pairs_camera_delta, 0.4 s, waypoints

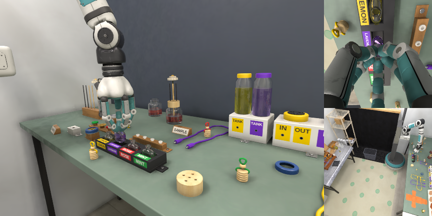R -130 55 554, 5 98 21, 99 -2 -16, 10, tips 0 -13 146, 12 -4 146, 8 11 146, -7 10 146, -12 -4 146. Base. Camera 249, -5 -98 -21

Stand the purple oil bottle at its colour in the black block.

position x=+1 y=+22 z=+6 rotation rx=+0.1 ry=+0.0 rz=+0.0 grip=-10 thumb thumb_x=+0 thumb_y=+7 thumb_z=-4 index index_x=-11 index_y=+2 index_z=-6 middle middle_x=-6 middle_y=-9 middle_z=-6 ring ring_x=+6 ring_y=-9 ring_z=-6 little little_x=+9 little_y=+5 little_z=-6 | base forward=+0 left=+0 turn_left=+0.0
